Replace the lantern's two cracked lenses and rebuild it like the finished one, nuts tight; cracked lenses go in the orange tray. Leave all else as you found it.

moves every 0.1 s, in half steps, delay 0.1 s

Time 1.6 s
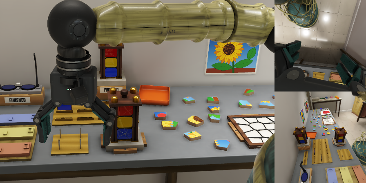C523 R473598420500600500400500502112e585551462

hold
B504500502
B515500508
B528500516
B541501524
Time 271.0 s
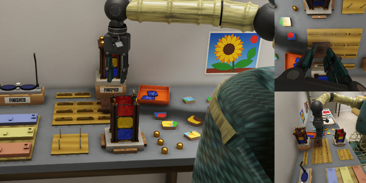C523 R486621564500600499401500510033e603565537

R489576523502470501500
R495558511502486501500
R499534502
R500514500
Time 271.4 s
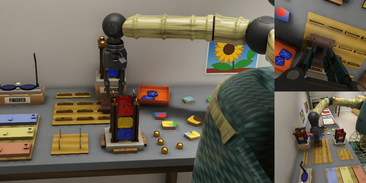C523 R484637571500600499401500486033e599575539

hold
R501500498
hold
R501506498500498500500
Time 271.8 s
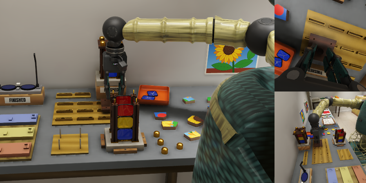C523 R484638571500600500401500486033e599576539

R501516498
R501524498
R500522500
R500514500
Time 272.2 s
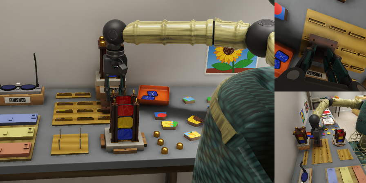C523 R484642570500600500401500485033e600577539

R500506500
hold
R500500500500500500478
hold
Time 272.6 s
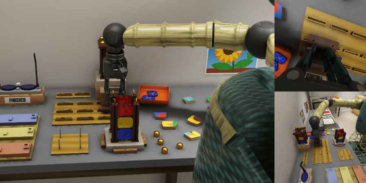C523 R484644570500600500401500485033e600578539

hold
hold
hold
hold
R499470497
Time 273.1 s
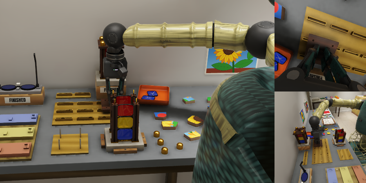C523 R484644570500600500401500485019e600578539

R501438494
R503412484
R506402470
R510402452
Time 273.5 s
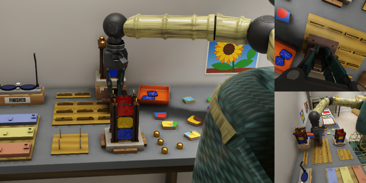C523 R484632569500600500401500485019e600572538

R512410435
R515424420
R517438410
R521448403498502499500
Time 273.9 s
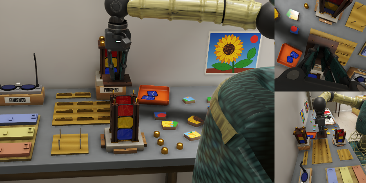C523 R487613555500600501401500485019e605560536

R521456399
R521464399
R518476404
R513496428
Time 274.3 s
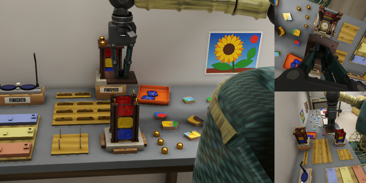C523 R491603534500600501401500486019e611551534

R508512457
R503514484
hold
hold
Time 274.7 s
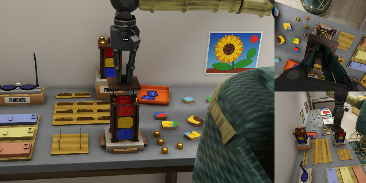C523 R493604524500600500401500486019e613550533

hold
R502500483
R504500469
R506500456500502500500e498498499
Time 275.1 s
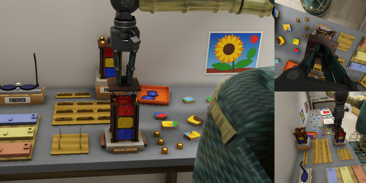C523 R493604521500600500401500486019e613550533

R505502453
R504508464
R502510479
hold
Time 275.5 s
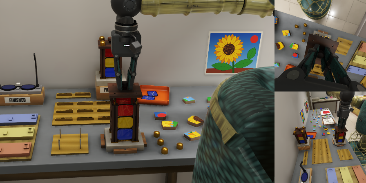C523 R494605513500600500401500487019e613549533

R501502498
R500500500
hold
hold
R500502500
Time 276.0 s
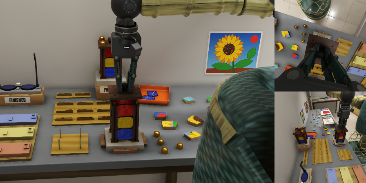C523 R494606512500600500401500487019e613549533

R500502500
R499504502
R499508502
R500510500
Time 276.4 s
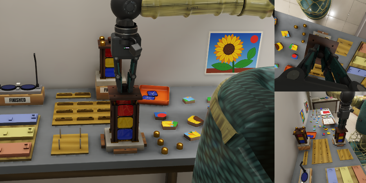C523 R494606513500600500401500487019e613550533

R501510498
R501508498
R500508500
R500508500
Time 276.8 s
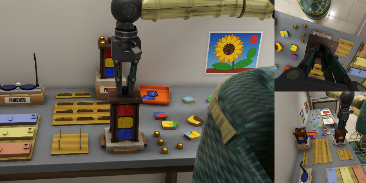C523 R494609513500600500401500487019e613551534

R500510500
R498510499
R498508499
hold
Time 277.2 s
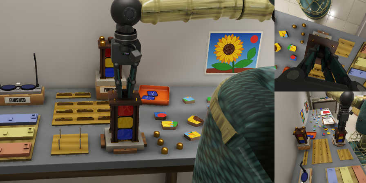C523 R494611513500600500401500487019e612552534

R501500498
hold
hold
R500500500500500500510
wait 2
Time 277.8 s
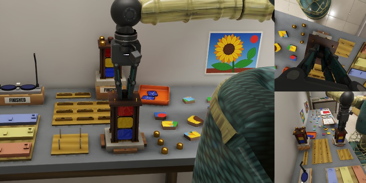C523 R494611513500600500401500487019e612552534

hold
R500496500
R500474500
R505452498500498500504
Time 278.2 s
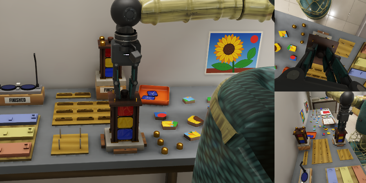C523 R494611513500600500401500487029e613552534

R529452494500494500500
R557466493500486500500
R580494491500478500500
R593520488500470500500
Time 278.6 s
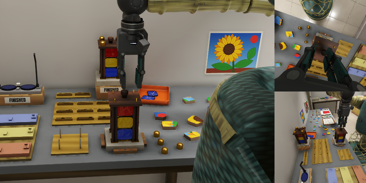C523 R501602512500600500402500482033e619548533

R597540485500466500500
R594550486499466497500
R587564487499466497500e577554511
R572576489498466499500e568560511
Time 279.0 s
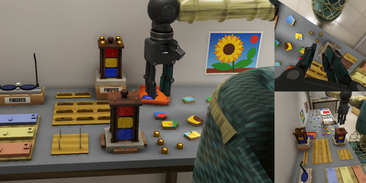C523 R521609509499600500409500459033e638554535

R560588492498466499500e555564511
R546592493500468500500e539562511
R529596494501472498500e525562512
R518590495501478498500
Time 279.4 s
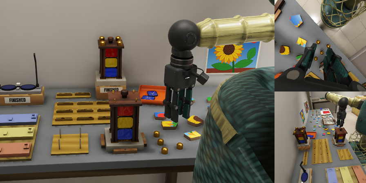C523 R535628507499600500422500437033e651568537

R508570497500488500500
R503546499500496500500
R500522500
hold
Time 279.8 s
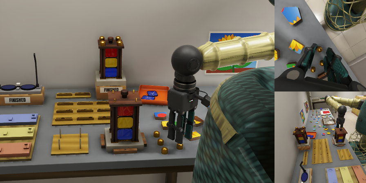C523 R537643507500600500429500429033e652577539

hold
hold
hold
R502512501
R503524504
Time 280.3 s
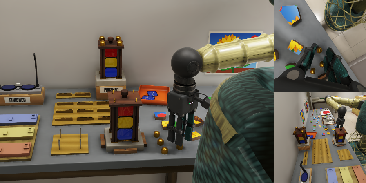C523 R537644506500600500429500430033e652577539

R503528504
R502522501
R501514498
hold
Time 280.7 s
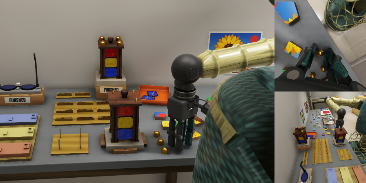C523 R538649507500600500429500430033e653580539

hold
R498498499500500500476
hold
R500500500
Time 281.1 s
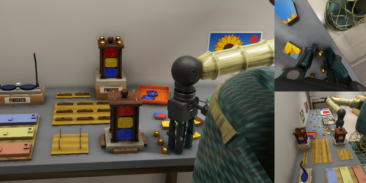C523 R538650507500600500429500430031e652580540

hold
hold
hold
R500474500e501494498
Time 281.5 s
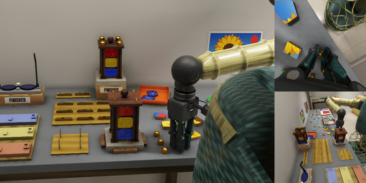C523 R538650507500600500429500430017e652580540

R497444501500498500500
R493418501500492500500
R487402503500486500500
R477400506500478500500e481454493
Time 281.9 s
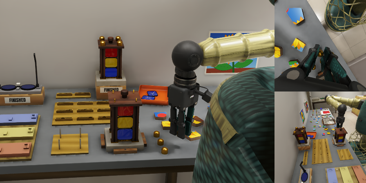C523 R537637507500600500432500427017e653575539

R464402509500474500500e469458496
R448410510500472500500e450460498
R436420513500472500500e436466499
R422434517500472500500e423476502
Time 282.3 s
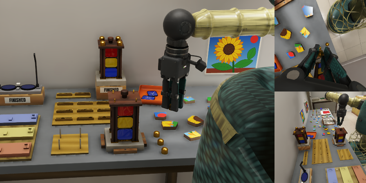C523 R528616509500600500448500415017e647565537

R412448521500472500500
R404460522502472501500
R400468522502472501500
R398476521502472501500
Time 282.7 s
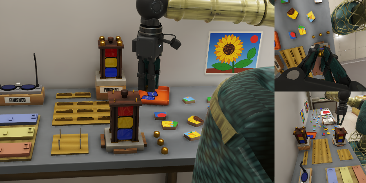C523 R509605514500600499467500406017e628561538

R398484521502472501500
R405498520502478501500
R417512519501484503500
R449524513
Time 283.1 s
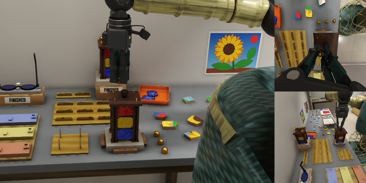C523 R488602518501600499484499401017e607560536

R479530505
R497522501502500501500
R500508500
hold
